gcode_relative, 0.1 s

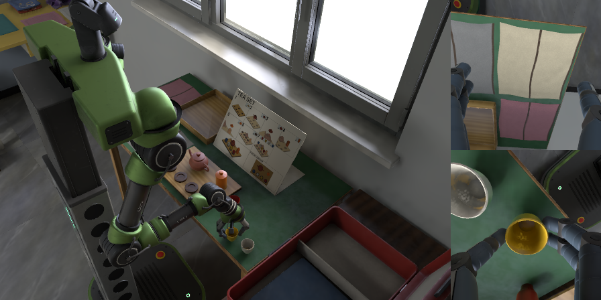R 308 -259 41, 0 0 -100, -82 57 0, 41, tips 0 -30 146, 12 28 147, -12 29 147. L 267 622 224, 0 0 -100, -9 100 0, 126, tips 0 75 145, 12 -74 147, -12 -74 147. Base. Camera -243 -979 1338, 42 59 -69, 81 -58 0

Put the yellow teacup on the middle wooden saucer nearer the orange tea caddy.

T1 G91 G1 X0.0 Y0.0 Z0.0 A0.0 B0.0 C0.0 S26.0
T1 M100 (thumb) 0.0 3.9 -0.9
T1 M100 (index) 0.0 -3.7 -0.5
T1 M100 (middle) 0.0 -3.4 -0.4
